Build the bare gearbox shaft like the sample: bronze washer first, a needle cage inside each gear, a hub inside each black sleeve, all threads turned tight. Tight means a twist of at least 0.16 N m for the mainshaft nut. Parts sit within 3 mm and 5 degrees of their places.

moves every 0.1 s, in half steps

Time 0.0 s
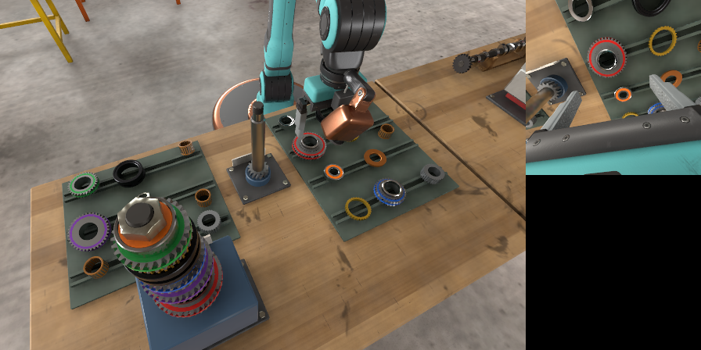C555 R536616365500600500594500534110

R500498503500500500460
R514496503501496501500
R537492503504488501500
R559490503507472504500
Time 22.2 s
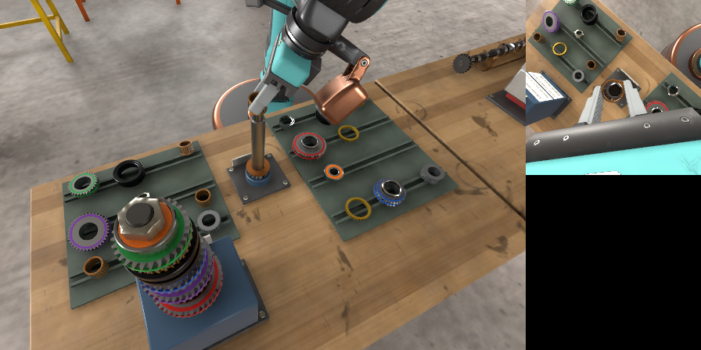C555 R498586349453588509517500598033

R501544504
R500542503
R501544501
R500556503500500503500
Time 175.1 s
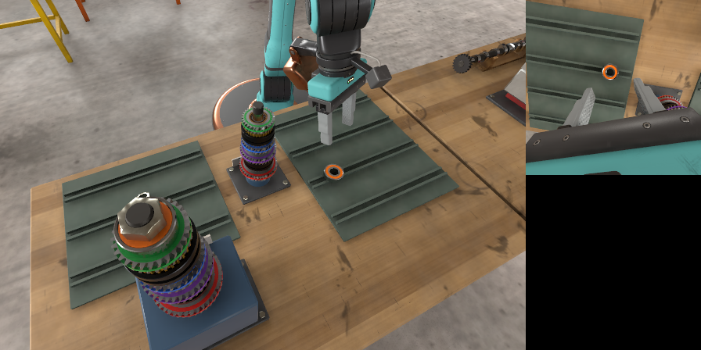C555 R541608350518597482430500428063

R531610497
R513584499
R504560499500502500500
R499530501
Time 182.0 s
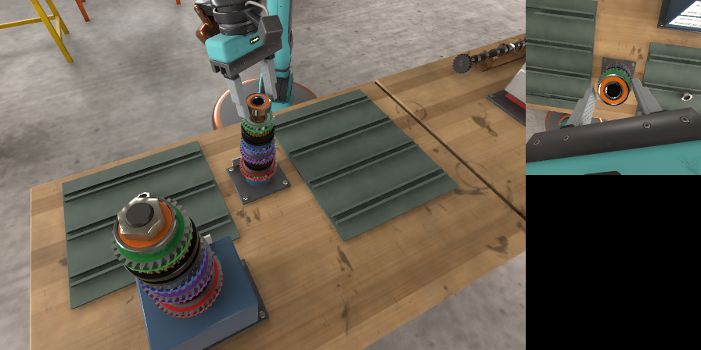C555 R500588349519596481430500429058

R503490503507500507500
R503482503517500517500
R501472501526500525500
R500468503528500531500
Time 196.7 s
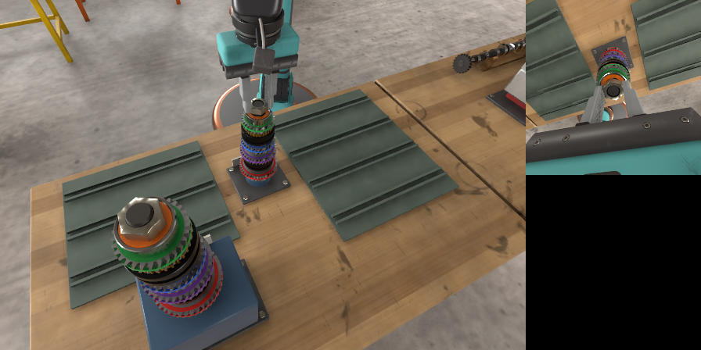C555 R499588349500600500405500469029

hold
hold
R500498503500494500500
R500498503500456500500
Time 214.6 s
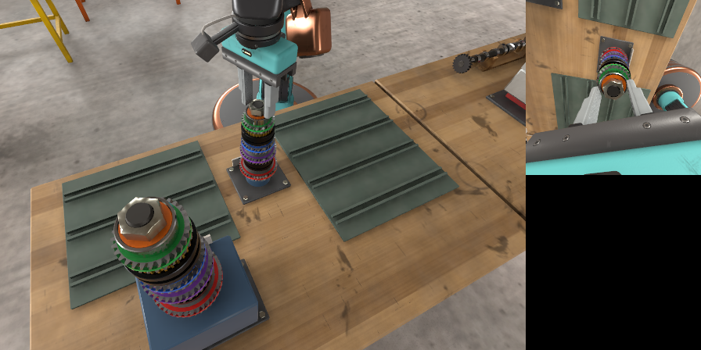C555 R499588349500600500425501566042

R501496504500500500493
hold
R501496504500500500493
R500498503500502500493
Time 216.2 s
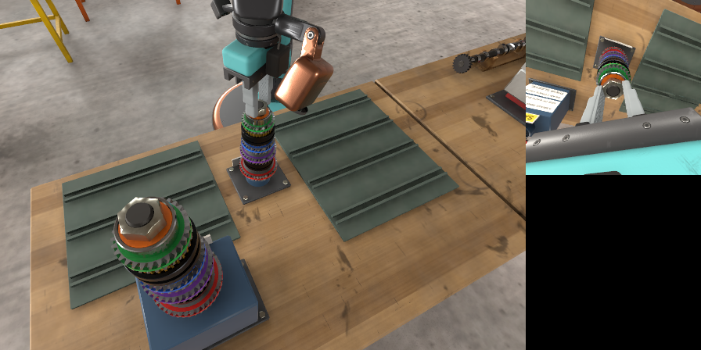C555 R499588349500600500565500576029

R501498504501636501500
R501498504500638500500
R501498504500638500500
R501498504500638500500
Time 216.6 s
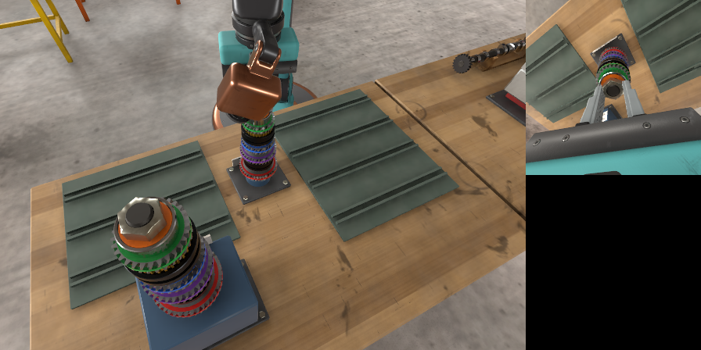C555 R499588349500600500600500503029

R501498504500636500500
R501498504500636500500
R503498506500636500500
R503498506500638500500
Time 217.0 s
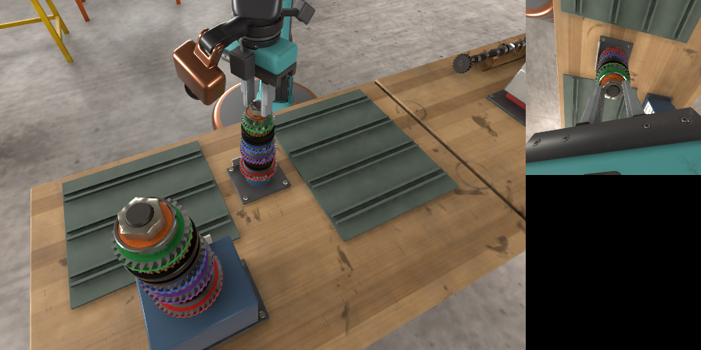C555 R499588349500600500570500428029

R503498506501638499500
R503498506501636499500
R504498504501636499500
R504498504500636500500
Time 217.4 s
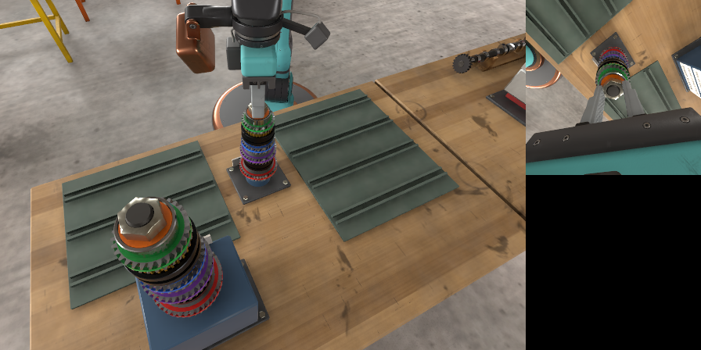C555 R499588349500600500494500400029

R504498504500638500500
R503498503500638500500
R503498503500636497500
R503498503499634499500
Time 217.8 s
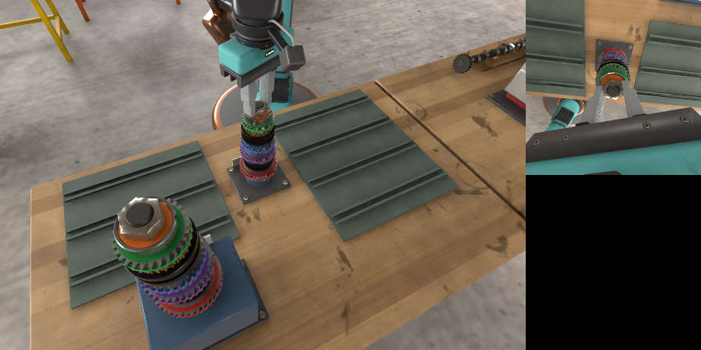C555 R499588349500600500422500437029

R503498503499604499500
R503498503500560500500
hold
hold
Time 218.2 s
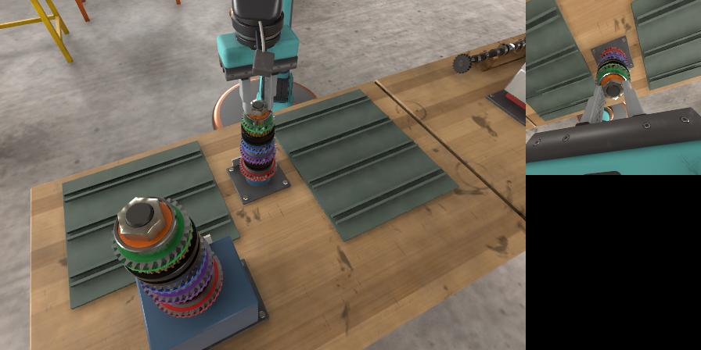C555 R499588349500600500405500469029

hold
R503498503499500499513
hold
hold
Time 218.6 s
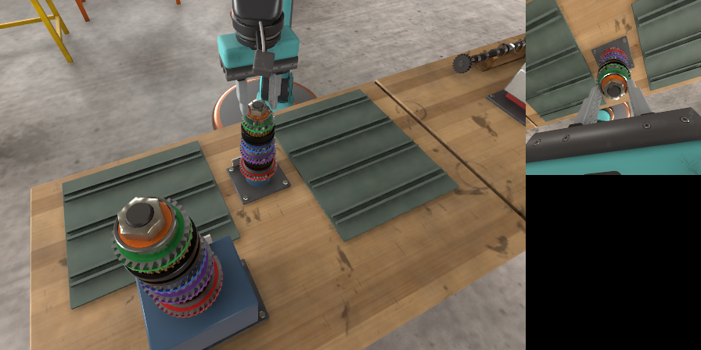C555 R500589349500600500405500469042

R500496503500498500500
R501496501500484500500
R501498501500444500500
R501498501500402500500
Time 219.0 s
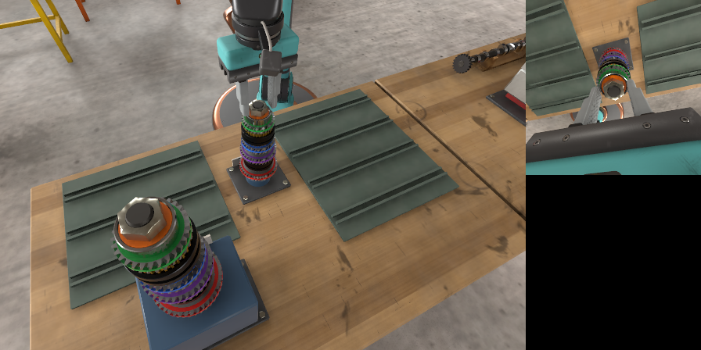C555 R500589349501600500412501452042

R501498504500374500500
R501496504500364500500
R501496504499362501500
R500496503499362501500
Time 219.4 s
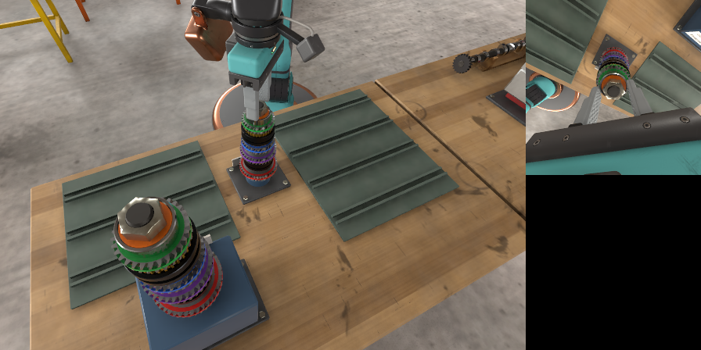C555 R499588349501600500474501403042

R500498503499364501500
R500498503500364500500
R503498503500364500500
R503496503500364500500
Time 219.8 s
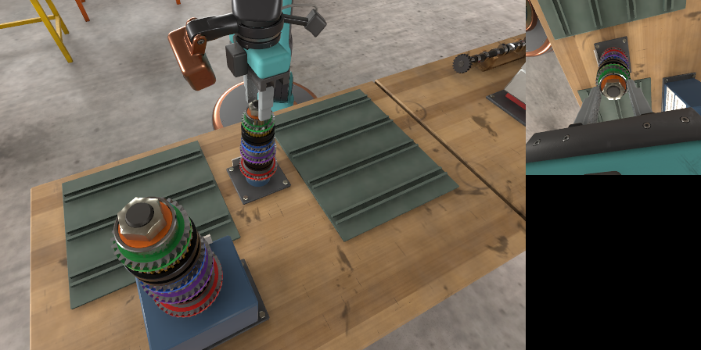C555 R499589349500600501545501411042

R503496503500364500500
R500496503499362499500
R500498503499362499500
R500498503499362499500
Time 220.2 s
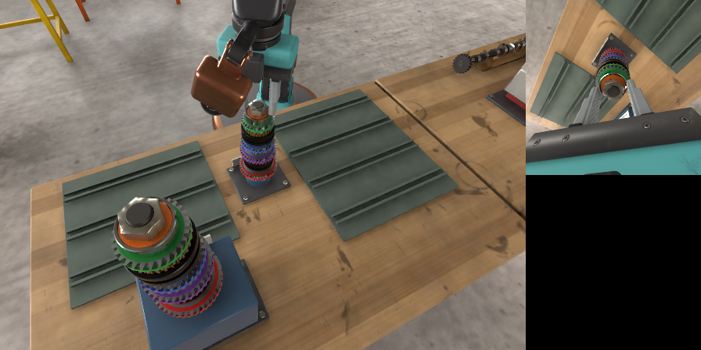C555 R499589349500600501599500483042

R501498504500364500500
R500496503500364500500
R500496503500364500500
R501496501499364499500
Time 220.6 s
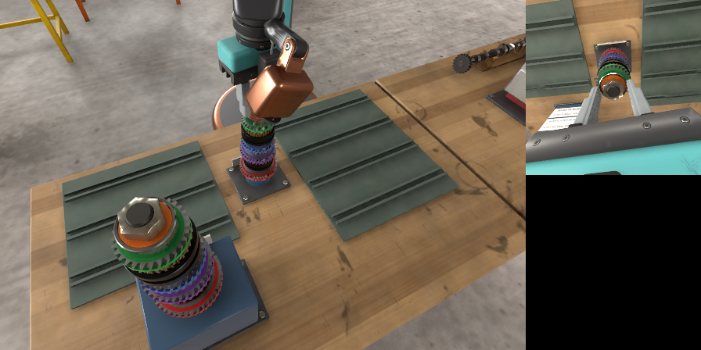C555 R499588349499600501579500561042

R503498503499364499500
R503498503500364500500
R500498503500362500500
R500498503500362500500
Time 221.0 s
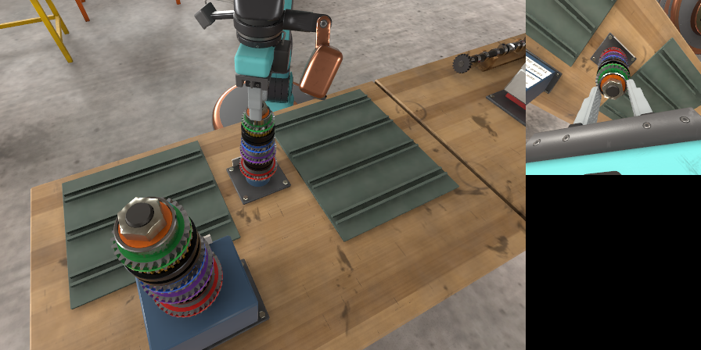C555 R499589349499600500518500598042

R500498503500362500500
R503496503500364500500
R501496501500372500500
R501496501500410500500
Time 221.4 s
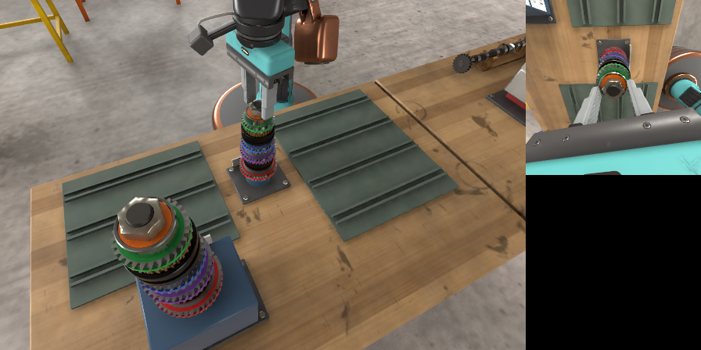C555 R499588349500600499440500580042

R500498503500454500500
hold
hold
hold
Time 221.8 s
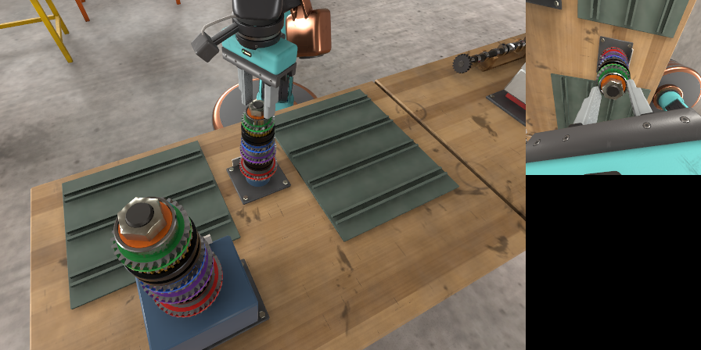C555 R499589349500600499425500566042

R501496501500500500493
hold
R501498501500500500493
R501498504
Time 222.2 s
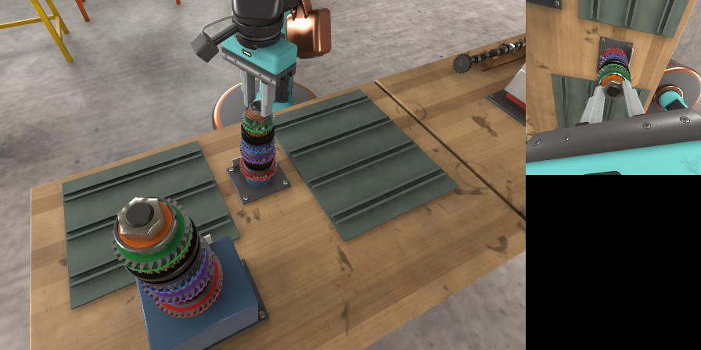C555 R499588349500600500425500566030

R501498504500500500493
hold
R503498503500524500493
R503498503500570500500
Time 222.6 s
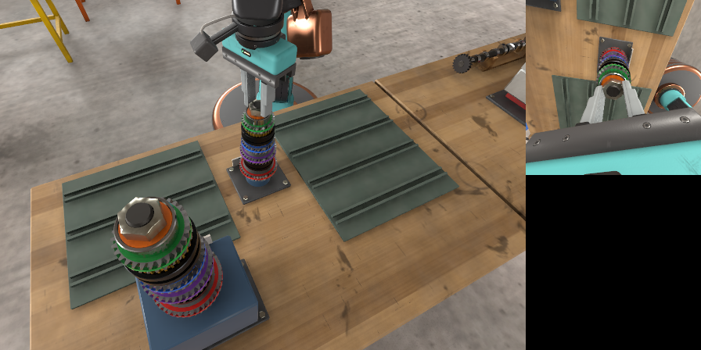C555 R499588349500600500430500572029

R503498503500610500500
R501498504500632500500
R501498504500636500500
R501498504500636500500
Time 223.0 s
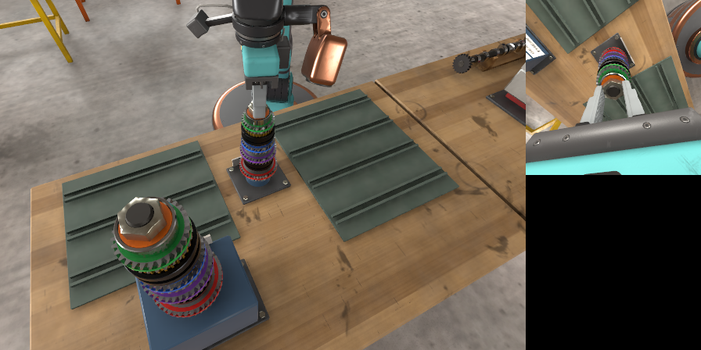C555 R499588349500600500500500600029

R501498504500636500500
R501498504500636500500
R501498504500638500500
R501498504500638500500
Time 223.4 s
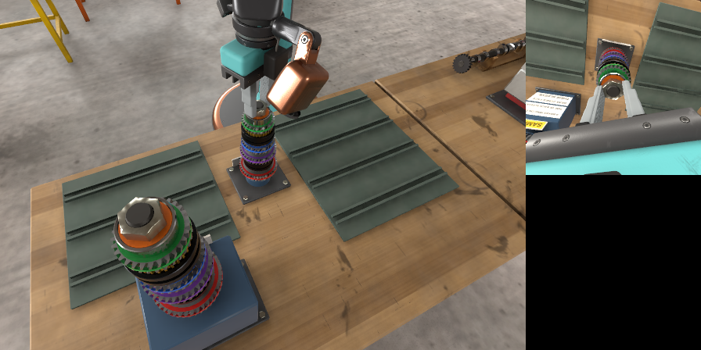C555 R499589349500600500566500575029

R501498504500638500500
R501498504500636500500
R501498504500636500500
R501498504500636500500
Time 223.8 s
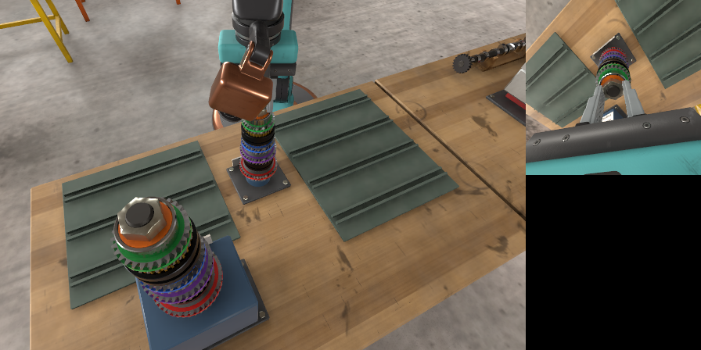C555 R499589349500600500600500492029

R501498504500638500500
R501498504500638500500
R501498504500638500500
R501498504500636500500
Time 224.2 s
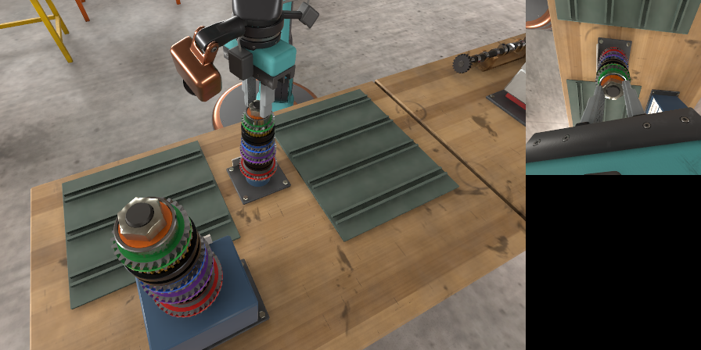C555 R499589349500600500561500421029

R503498503500636500500
R503498503500636500500
R503498503500638500500
R503498503500636500500
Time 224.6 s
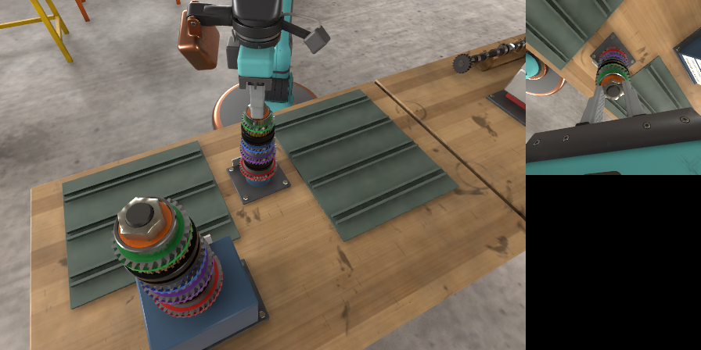C555 R499589349500600500493500400029

R501498504500636500500
R501498504500616500500
R501498504500574500500
hold
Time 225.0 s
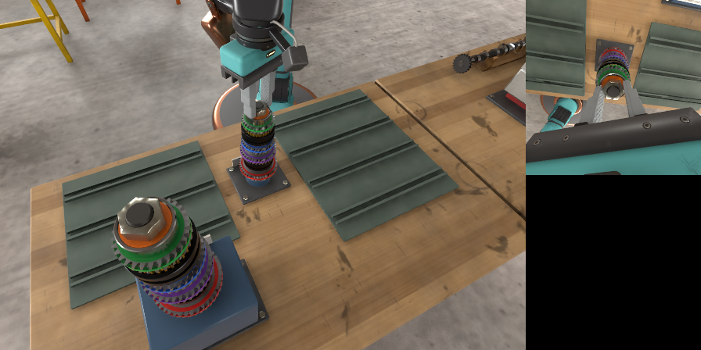C555 R499589349500600500430500428031

hold
hold
R501498504501504499518
hold
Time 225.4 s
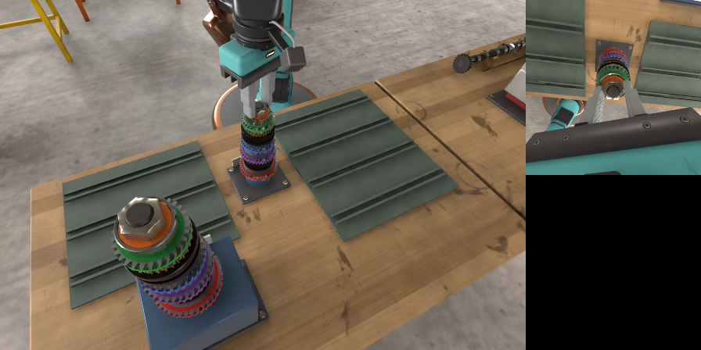C555 R499589349500600500429500430041

hold
hold
R501494501
R501480501
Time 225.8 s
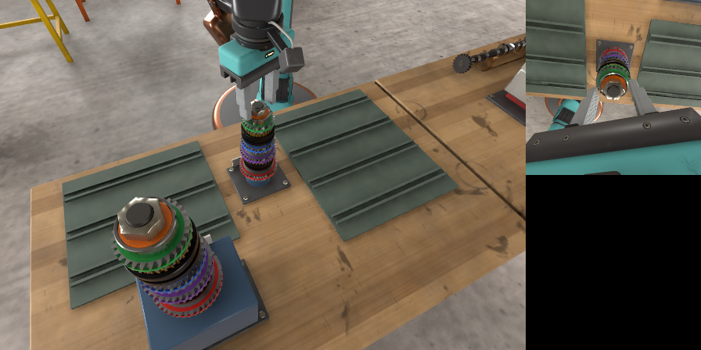C555 R499589349501600501428501430049

R503458503497500500540
R501428507493500501540
R503404514487500501540
R503388528482500501500
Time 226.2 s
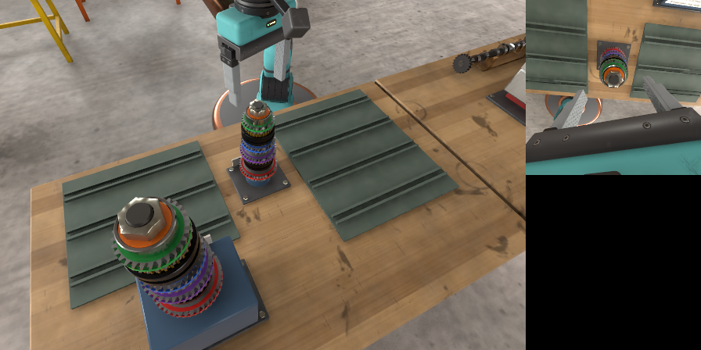C555 R500576350500600496428497431102

R506384545476500501500
R507394564475500503500
R509406576475500503500
R510432569480500503500
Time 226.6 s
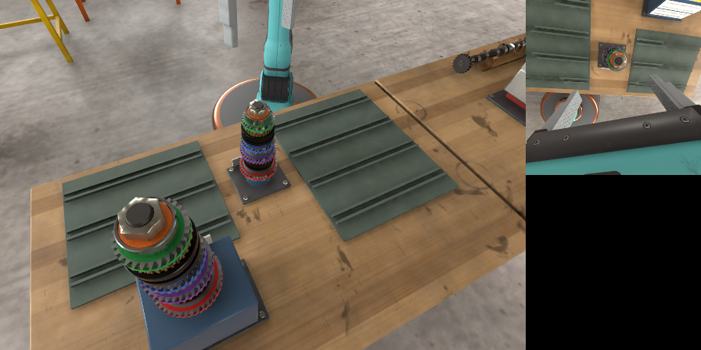C555 R501559360499598481428486432110

R507456552
R504478530
R501492513499500501500
R500496506
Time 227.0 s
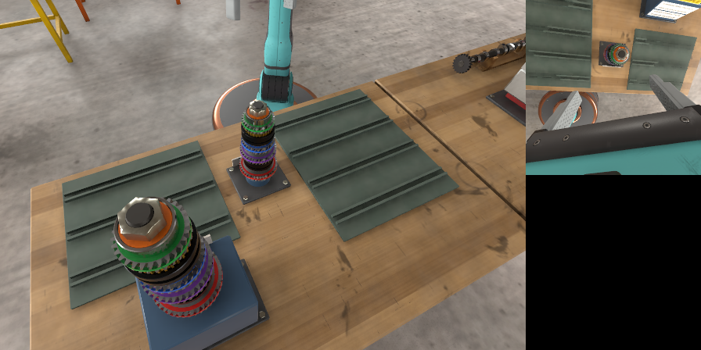C555 R501555365498598478428483432110

hold
hold
hold
hold
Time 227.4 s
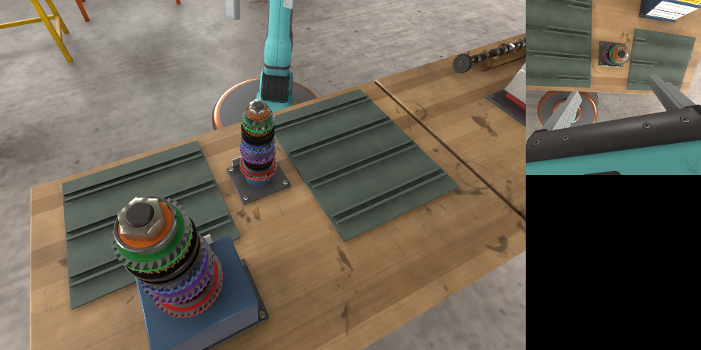C555 R501555365497597478428483432110

hold
hold
hold
hold
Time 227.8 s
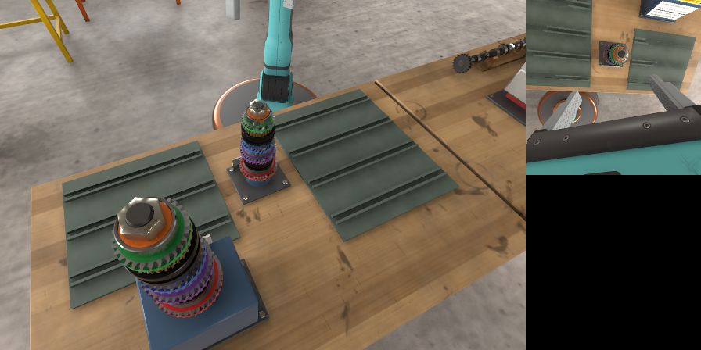C555 R501555365497597478428483432110

done
